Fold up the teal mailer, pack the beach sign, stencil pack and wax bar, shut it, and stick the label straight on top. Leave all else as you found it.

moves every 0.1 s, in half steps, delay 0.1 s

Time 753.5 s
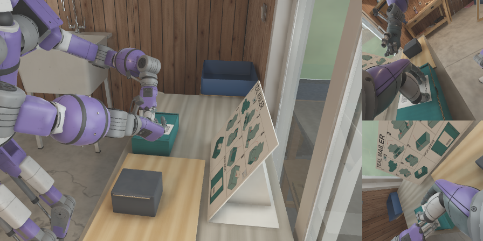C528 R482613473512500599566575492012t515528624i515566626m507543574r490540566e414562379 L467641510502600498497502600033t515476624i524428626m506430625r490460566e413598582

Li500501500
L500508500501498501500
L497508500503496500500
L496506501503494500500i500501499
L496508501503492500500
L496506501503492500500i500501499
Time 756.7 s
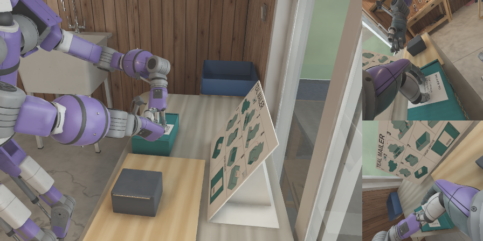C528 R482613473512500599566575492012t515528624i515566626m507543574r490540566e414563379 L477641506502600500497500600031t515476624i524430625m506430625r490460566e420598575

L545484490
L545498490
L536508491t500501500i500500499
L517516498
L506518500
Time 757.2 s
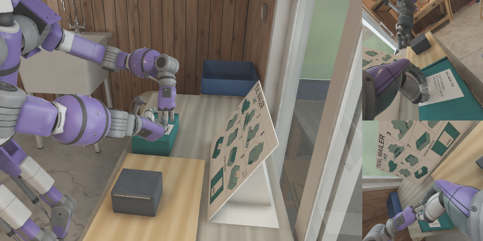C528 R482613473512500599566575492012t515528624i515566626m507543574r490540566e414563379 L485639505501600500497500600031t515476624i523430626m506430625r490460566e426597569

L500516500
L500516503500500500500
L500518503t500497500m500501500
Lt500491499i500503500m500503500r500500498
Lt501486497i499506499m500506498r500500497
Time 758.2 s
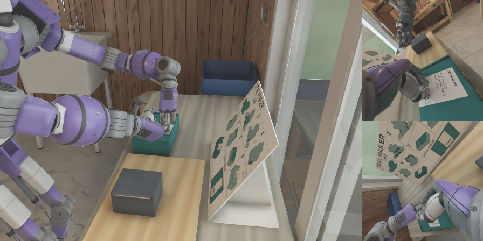C528 R482613473512500599566575492012t515528624i515566626m507543574r490540566e414563379 L486640504502600499497501600021t516468623i523432624m506433624r490460564e426597568

Rt500487500i500513500 L495464518503496500500t499523501i500482501m500483501
Rt500486500i500514500 L489444549500488500500t500519500
L479442584500480500500t500508500i500495500m500494500
L471454611500476503500t500500501i500501500
L471464617500474503500t500497500i500502500m500501500
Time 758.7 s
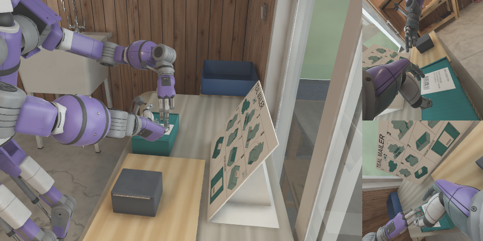C528 R482613473512500599566575492036t514512624i515582626m507543574r490540566e414563379 L483630516502600500487500599062t515492624i524415626m507416625r490460566e422594577

L471468620500474503500t500498500i500502500e429456582
L471468617499474501500e428448575
L472468618499474501500
L472470613500474503500
L477474600501478501500
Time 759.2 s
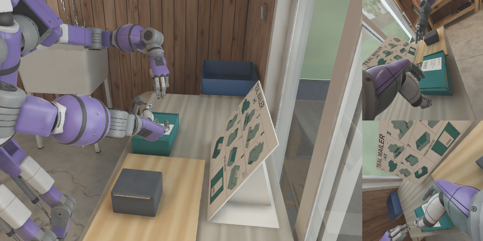C528 R482613473512500599566575492037t514511624i515582626m507543574r490540566e414563379 L476622547501600499464501593058t515489624i524417626m506417625r490460566e404582597

L483482572501484501500
L491490542
hold
L499500501500500500500
hold
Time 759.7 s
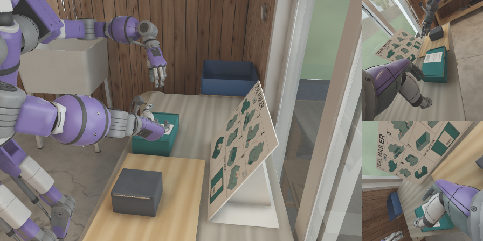C528 R482613473512500599566575492037t514511624i515582626m507543574r490540566e414563379 L473618560500600500456500590058t515489624i524417626m506417625r490460566e395573603

L500500500
L501502496
L507508479501506501500
L515516458504514501500
L525524431507524504500
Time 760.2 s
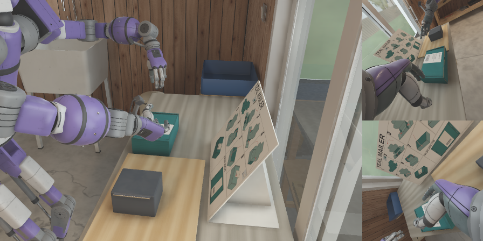C528 R482613473512500599566575492037t514511624i515582626m507543574r490540566e414563379 L473619557500600500458500591058t515489624i524417626m506417625r490460566e395574603

L531528414508530506500
L534530403510534504500
L534530406508534503500
L534532406508532503500
L533534407508528503500e572518422
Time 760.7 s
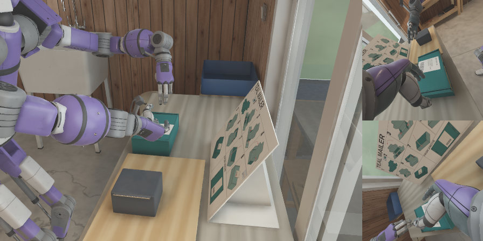C528 R482613473512500599566575492037t514511624i515582626m507543574r490540566e414563379 L481627535497600508484492598058t515489624i524417626m506417625r490460566e415587588

L529548414507520502500e555516430
L523558428503510500500
L514550456500504500500
L505532485
L500520500
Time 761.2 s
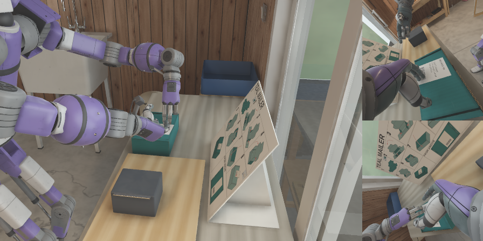C528 R482613473512500599566575492037t514511624i515582626m507543574r490540566e414563379 L487638519496599512497488599058t515489624i524417626m506417625r490460566e427592571

L499518501
L499516501
hold
Li500499500
Li500498500m500497502
hold
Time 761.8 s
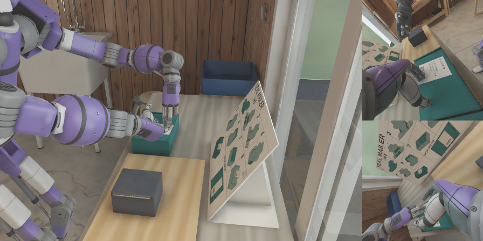C528 R482613473512500599566575492037t514511624i515582626m507543574r490540566e414563379 L487639518497599510497489599056t515489624i524419625m507419624r490460566e427593571

hold
L499502504i500497500m499496502
L494490506
L474486508i500499500m500496502
L455488510i500501500m500498501
L452500510m501501499
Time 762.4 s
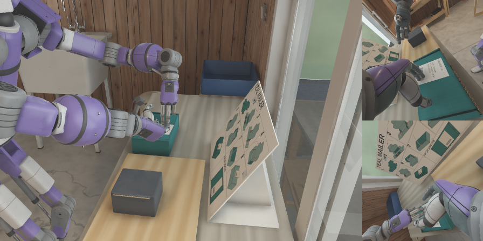C528 R482613473512500599566575492037t514511624i515582626m507543574r490540566e414563379 L484638519497599512497488599059t515489624i524416625m506415627r490460566e426593573

L466510508m500502499
L483518502m500502499
L493520501
L499514501
L500514503
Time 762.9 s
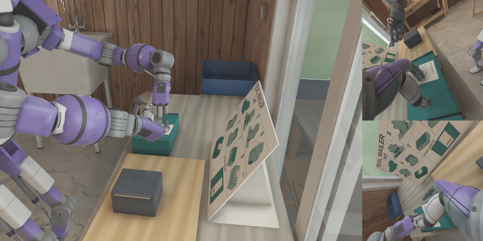C528 R482613473512500599566575492037t514511624i515582626m507543574r490540566e414563379 L478640520497599511497489599057t515489624i524417625m506418624r490460566e420594578

hold
hold
hold
L500486508504498501500m501498502
L498460518503496500500
L496440551499486499500
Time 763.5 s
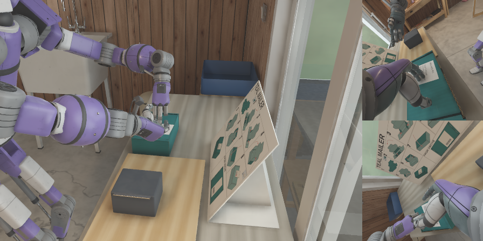C528 R482613473512500599566575492037t514511624i515582626m507543574r490540566e414563379 L478639520497599511497489599057t515489624i524417625m506417625r490460566e420594578

L491438586494476497500m500500499
L487448610492468497500m499501499
L486458616492466497500
L488462620492466497500e422442569
L488464617492466497500
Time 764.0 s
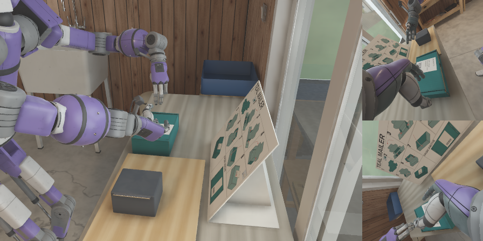C528 R482613473512500599566575492037t514511624i515582626m507543574r490540566e414563379 L475625541498600506475494597058t515489624i524417625m506417625r490460566e408585593

L490470599493472496500
L491478575494478497500
L496486542
hold
hold
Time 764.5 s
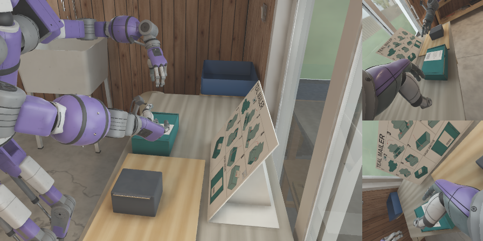C528 R482613473512500599566575492037t514511624i515582626m507543574r490540566e414563379 L473618563500600500455500589058t515489624i524417625m506417625r490460566e394573604

hold
hold
hold
hold
hold
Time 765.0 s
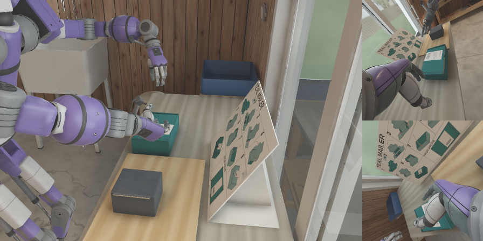C528 R482613473512500599566575492037t514511624i515582626m507543574r490540566e414563379 L473618563500600500455500589058t515489624i524417625m506417625r490460566e394573603

hold
hold
hold
hold
